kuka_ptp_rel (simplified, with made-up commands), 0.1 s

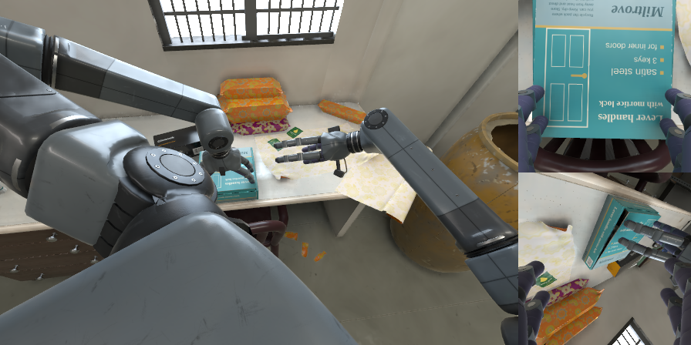R joints 69 -6 -78 71 111 -61 -105, 475 403 932, -45 70 -56, -81 -5 58, 151, tips 22 -87 176, 22 87 176, -22 87 176, -22 -87 176. L joints 49 134 -83 137 -104 50 -13, 265 508 851, 12 21 -97, 88 -47 0, 151, tips 22 88 176, 22 -88 176, -22 -88 176, -22 88 176. Torso joints 612. Camera 95 64 1430, 37 53 -77, 82 -57 0

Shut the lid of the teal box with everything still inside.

R: PTP_REL {A1 -0.01, A2 -0.05, A3 0.02, A4 -0.12, A5 0.03, A6 -0.05, A7 -0.06}
L: PTP_REL {A1 -0.26, A2 -0.82, A3 -0.31, A4 -0.38, A5 -0.77, A6 -0.24, A7 0.71}
